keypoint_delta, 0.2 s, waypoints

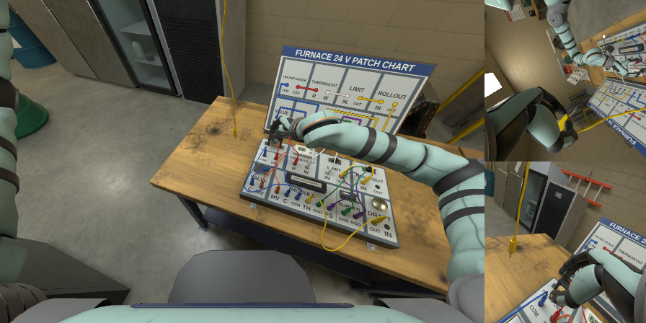R 105 389 394, -35 92 17, 6 -16 99, 30, tips 13 19 104, 20 61 105, 5 61 105. L -59 -1 392, 51 47 72, -81 0 58, 3, tips 15 -28 90, 15 -48 92, 5 -38 52. Base. Head 0 49. Camera 587, 0 80 59, 100 0 0

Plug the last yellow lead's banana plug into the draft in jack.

R456506520501501496501499504t500497500i500502500m500501501 L499500500505500497497500502t501494497i501506497m500500500 B500500500 E500499
